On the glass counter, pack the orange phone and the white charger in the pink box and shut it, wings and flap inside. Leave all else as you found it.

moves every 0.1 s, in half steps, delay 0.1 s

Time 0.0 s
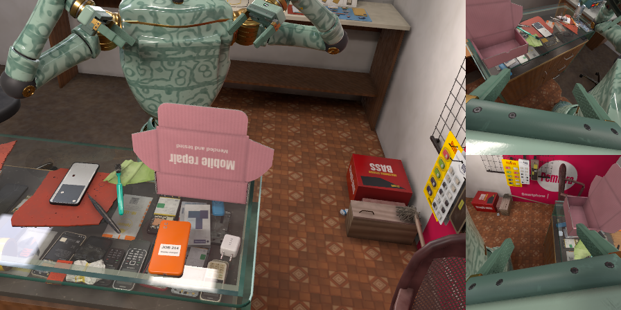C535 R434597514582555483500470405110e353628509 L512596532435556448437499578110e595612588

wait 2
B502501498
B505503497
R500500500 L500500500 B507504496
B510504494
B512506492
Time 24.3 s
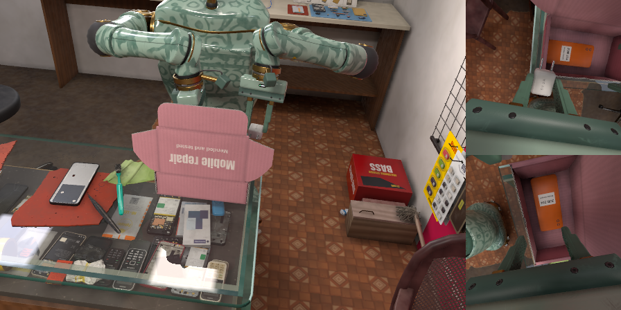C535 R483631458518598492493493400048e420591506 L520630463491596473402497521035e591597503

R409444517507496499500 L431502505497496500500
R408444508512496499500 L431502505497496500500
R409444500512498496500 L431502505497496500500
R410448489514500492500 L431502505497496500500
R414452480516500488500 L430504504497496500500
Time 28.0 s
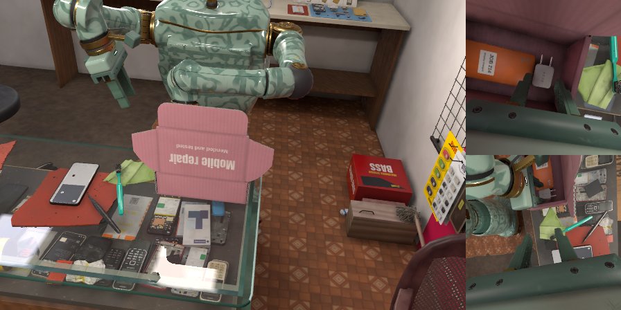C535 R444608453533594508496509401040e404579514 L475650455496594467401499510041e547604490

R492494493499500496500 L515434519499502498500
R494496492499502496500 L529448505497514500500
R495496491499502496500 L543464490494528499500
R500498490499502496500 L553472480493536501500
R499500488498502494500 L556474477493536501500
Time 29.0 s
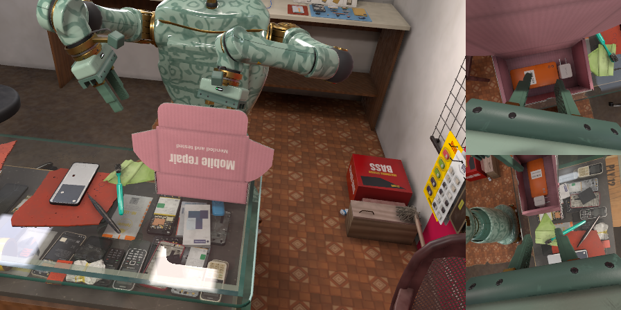C535 R442608447543590505494508401040e407581512 L496629451479591463415502553041e574596495

R503504488497502492500 L551456491497536502500
R506506488495502494500 L548456490500536503500
R509506488495502494500 L548458490500536503500
R509508488495502494500 L545458490498536504500
R509508488498502494500 L541462491500536503500
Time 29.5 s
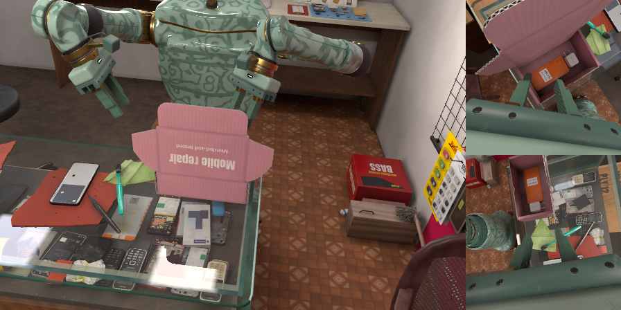C535 R443609444548588501493505400040e407583511 L510618448465589470437502578041e586595501

R507508489498502494500 L537468486501538504500
R507508489495502494500 L535472483501538504500
R507508489495502494500 L534480479501536504500
R508506491496502495500 L530490474499536506500
R508506494498502497500 L530500467498536507500
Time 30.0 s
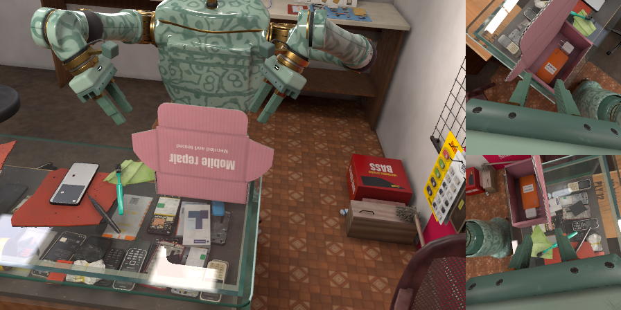C535 R445612440553585498492503400040e407586510 L520610444454587484467500595041e588592502

R508506494498502497500 L527506464498536507500
R506506495498502497500 L525512458499536508500
R505506494498502497500 L525516453499534508500
R507506492498502497500 L521518458498528507500
R508506494498502497500 L517516469496522505500
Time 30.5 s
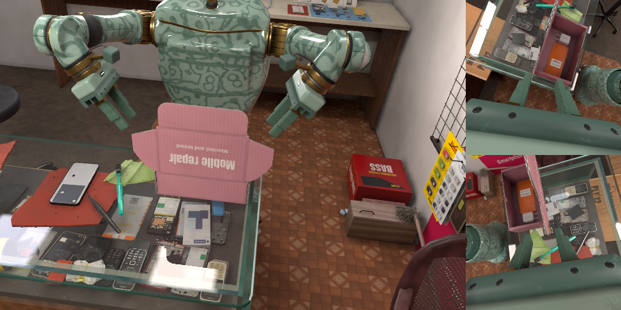C535 R447614438555583495490501401040e407589510 L527612433445583501500499600041e578590498

R504502499498500497500 L509508485497512502500
L502502496
hold
L500500500500500500500
hold
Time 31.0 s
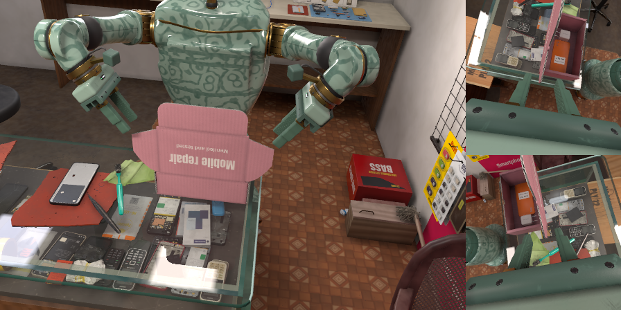C535 R448615437557582494490500401040e406590510 L530615429443582506511500599041e570589495

hold
R508508501500502500494 L495508504497500500493
R517516502498502501484 L486520505497502500483
R524526502497502500500 L478532504496504501500
R528530501494504499494 L472538504496506501494
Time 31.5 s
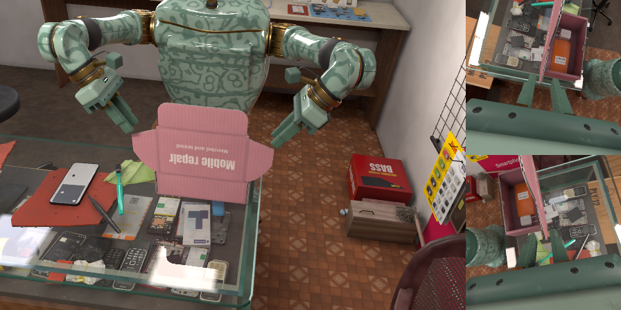C535 R451617437557582493489499401024e404592510 L528618429443582505512502599024e572593495

R526528500 L476534506496504501500
R518520501497504500500 L484524505496502501500
R511510501 L492510503
R504502502 L497502502
hold
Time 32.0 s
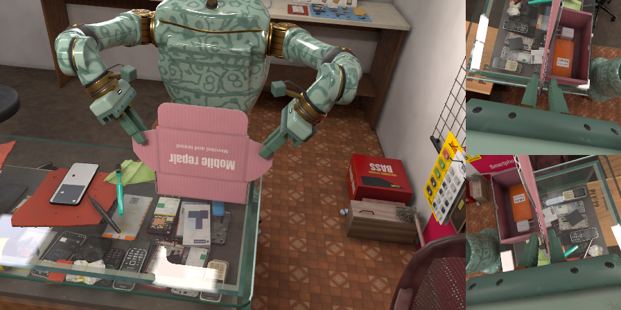C535 R456623437556582489485497401018e402596510 L523625430443582504514505599018e575597495

R500498503500500500482 L501498502500502500482
hold
L498498501500500500500
hold
hold
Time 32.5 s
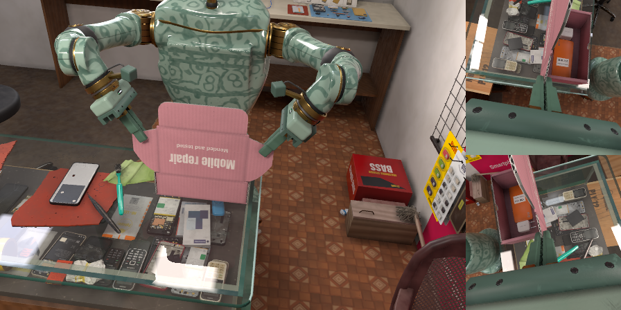C535 R456623437557582489486497401002e402596510 L523625430443582505515504599002e574597495

hold
R501500504500512500506 L501500504498488501506
R501500507500524500500 L499500508498476501500
R504500512502532499500e461520512 L500500513498466501500
R504500512502536499500 L500500513500462503500
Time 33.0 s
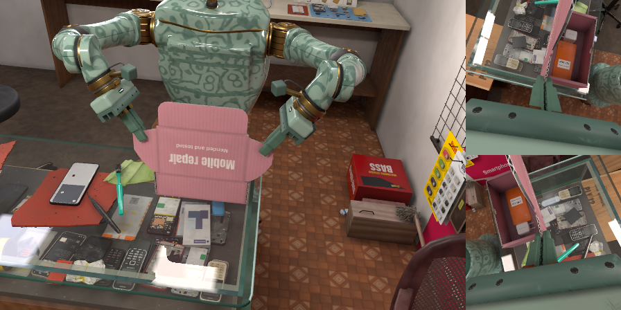C535 R456623438554581480471496404002e396599512 L523625431442582495499505600002e582599498

R507500512502538499500 L498500514500462503500
R507500512502538499500 L497502512501460502500
R507500512502538499500 L497502512502460503500
R509500511502538499500 L495502514501460502500
R507500509502538499500 L494502512501460502500
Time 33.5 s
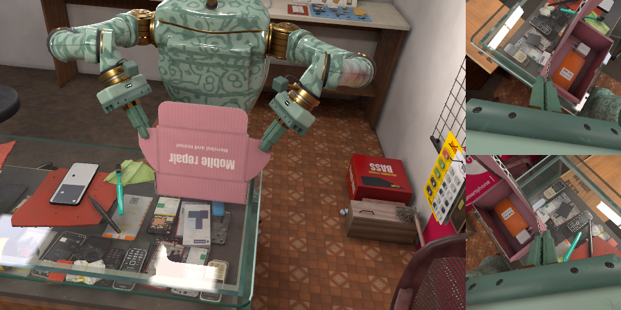C535 R457623441545580462439497421002e389601515 L522625434446580474462505592002e593604503

R510500510502538499500 L494502512501462502500
R510500510502538499500 L493502511501462502500
R512500509502536499500 L493502511501460502500
R511500507502536499500 L492502509501460502500
R511500507502536499500 L492502509503462500500
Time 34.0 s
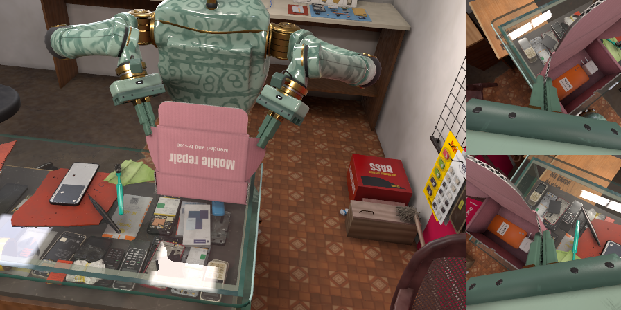C535 R459623442532580449417497444002e388599516 L521625436456579457433504574002e596604506

R512500506502538499500 L491502507503462500500
R512500506502538499500 L491504507501460502500
R514500505502536499500 L491504507501460502500
R512500503502536499500 L489504506501462502500
R512500503502536499500 L490504503503462500500
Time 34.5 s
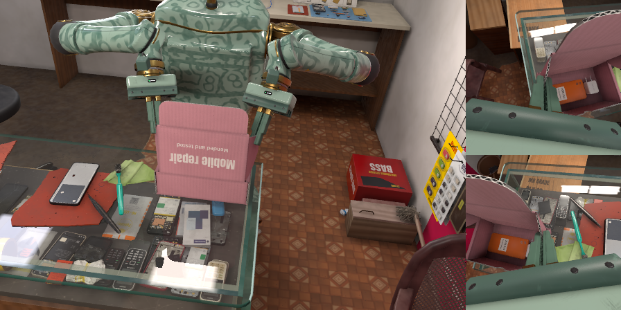C535 R461623444513579440403498477002e393595514 L519625438473579444411502545002e594602504

R514500502502536499500 L490504503501462502500
R514502505499534498500 L489504506498464504500
R513504507492532499500 L492506509492466503500
R513506513484526499500e517480499 L494510512485472504500
R511508517482518499500e512472503 L495512516482480503500
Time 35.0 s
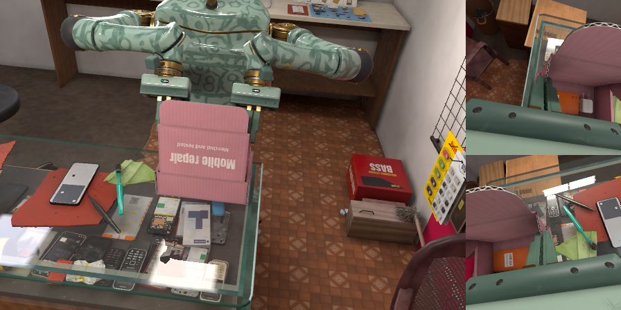C535 R464624445493576435401500510002e402591511 L516625440492575434401500513002e588599501

R507514522484508499500e502474506 L499516521485490504500e506498505
R505520526487502500500e496480508 L501522524490498503500e516490511
R504528532494498499500e495486506 L503530530497500502500e516494511
R504536535500498500500e498488504 L503538533501500502506e513504507
R504540532502498499506e500492503 L503542530504502502500
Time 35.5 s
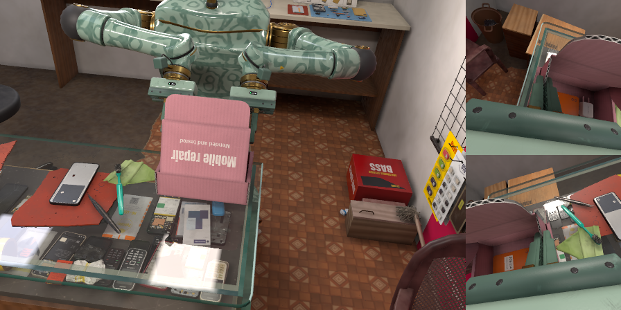C535 R466628451489566425401502516003e403584512 L516630446494565424400498506003e590598502

R504542528502498496500e501496502 L502542526503502500500
R503538520e503496500 L502538519503502500500e505508504
R503532513502498499500e503498500 L500530513e505498504
R501520507 L501520507e501494502
hold
